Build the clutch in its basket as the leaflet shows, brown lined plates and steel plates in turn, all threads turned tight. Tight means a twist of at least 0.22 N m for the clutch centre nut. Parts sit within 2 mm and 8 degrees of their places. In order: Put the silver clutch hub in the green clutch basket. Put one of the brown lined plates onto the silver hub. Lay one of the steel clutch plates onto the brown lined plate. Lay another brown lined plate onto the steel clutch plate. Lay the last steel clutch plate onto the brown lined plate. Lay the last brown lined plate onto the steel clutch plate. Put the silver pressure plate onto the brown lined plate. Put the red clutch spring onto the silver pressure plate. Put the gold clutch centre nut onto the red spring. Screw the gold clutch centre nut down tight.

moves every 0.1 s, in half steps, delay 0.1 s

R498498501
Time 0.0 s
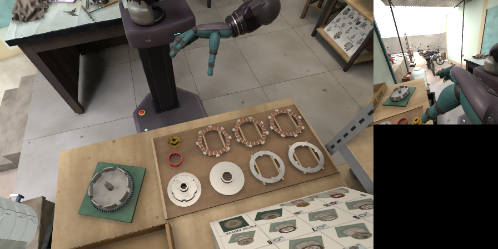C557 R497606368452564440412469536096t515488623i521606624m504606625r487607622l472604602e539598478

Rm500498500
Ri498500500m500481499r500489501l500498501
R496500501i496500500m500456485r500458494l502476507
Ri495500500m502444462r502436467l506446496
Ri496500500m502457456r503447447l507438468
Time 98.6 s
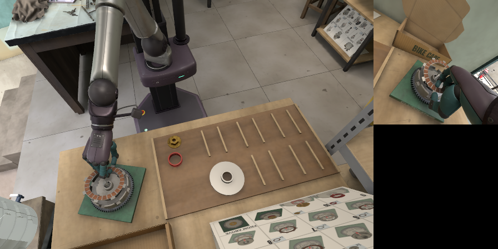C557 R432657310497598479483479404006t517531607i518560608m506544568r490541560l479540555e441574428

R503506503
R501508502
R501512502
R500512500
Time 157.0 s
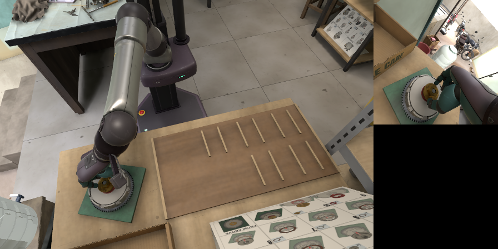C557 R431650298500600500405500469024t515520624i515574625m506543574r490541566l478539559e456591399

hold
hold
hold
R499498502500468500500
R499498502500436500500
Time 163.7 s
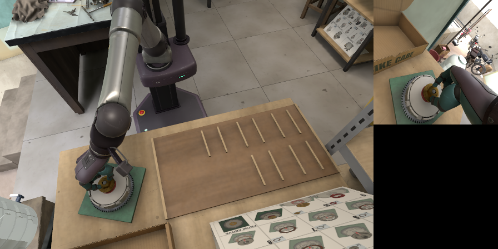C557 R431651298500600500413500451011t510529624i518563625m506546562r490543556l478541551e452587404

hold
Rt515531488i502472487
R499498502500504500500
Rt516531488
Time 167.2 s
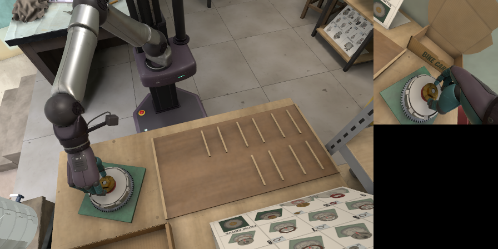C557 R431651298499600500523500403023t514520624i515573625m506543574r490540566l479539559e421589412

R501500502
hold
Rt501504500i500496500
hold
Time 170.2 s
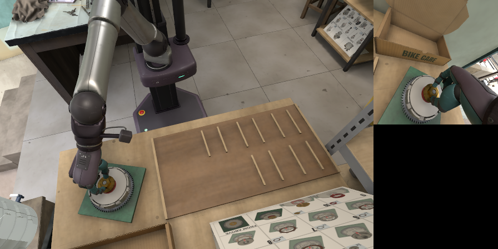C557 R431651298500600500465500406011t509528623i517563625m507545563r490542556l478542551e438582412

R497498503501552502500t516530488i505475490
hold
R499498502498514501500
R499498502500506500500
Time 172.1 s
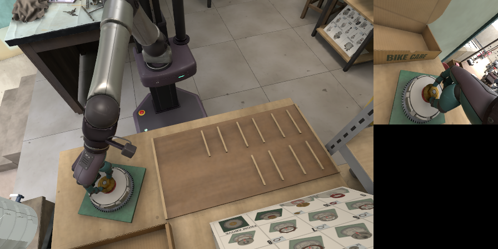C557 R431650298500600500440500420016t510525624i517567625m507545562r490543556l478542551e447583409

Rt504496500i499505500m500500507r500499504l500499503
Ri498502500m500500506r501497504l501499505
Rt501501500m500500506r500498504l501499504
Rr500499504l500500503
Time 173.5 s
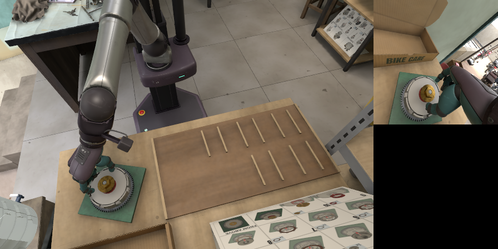C557 R431644299502600498440500420040t514509624i515584625m507544574r490540566l479539560e446581413

R501442568474506468500
R502448572474506468500
R503454576474506468500
R503456576476506467500
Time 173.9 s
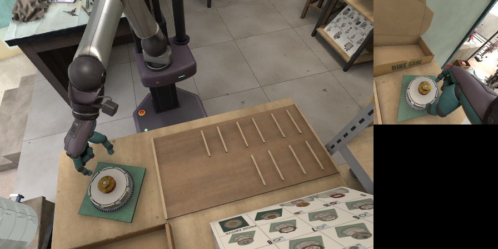C557 R432634309519597483437499422040t514509624i515584625m507544574r490540566l479539560e444573429

R502462570477504471500
R500470558483504476500
R502480541487502485500
hold
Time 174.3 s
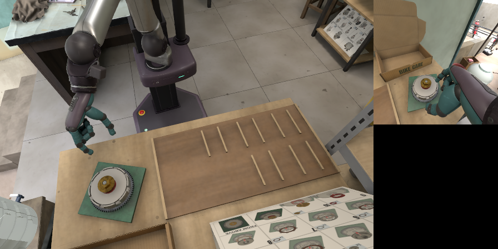C557 R433627320534589469434499424040t514509624i515584625m507544574r490540566l479539560e447569445

R500496508
hold
hold
hold
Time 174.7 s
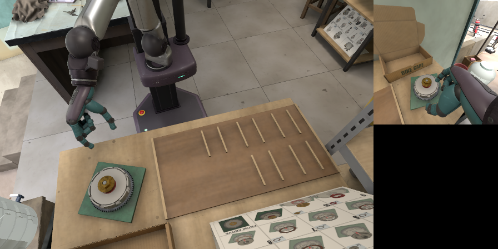C557 R434626323537587467434499425040t514509624i515584625m507544574r490540566l479539560e448569448

hold
hold
hold
hold
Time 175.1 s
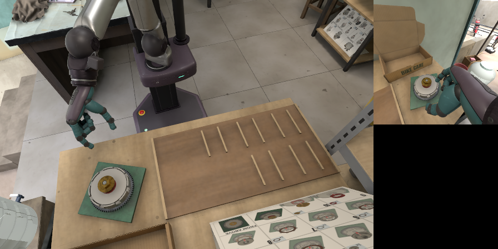C557 R434626323537587467434499425040t514509624i515584625m507544574r490540566l479539560e448569448

hold
hold
hold
hold
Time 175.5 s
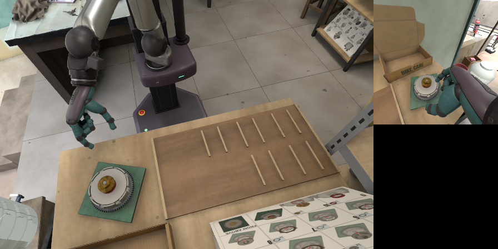C557 R434626323537587467434499425040t514509624i515584625m507544574r490540566l479539560e448569448

done
